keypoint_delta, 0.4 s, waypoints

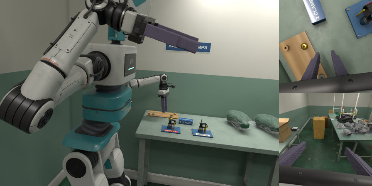R 130 -18 493, 93 29 -21, -25 11 -96, 128. L 225 467 1472, 13 99 -6, -45 0 -89, 36. Base. Camera 1285, 1 22 97, 100 -5 0

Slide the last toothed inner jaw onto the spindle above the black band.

R500500500 L411528538614476527540476546 B500500500
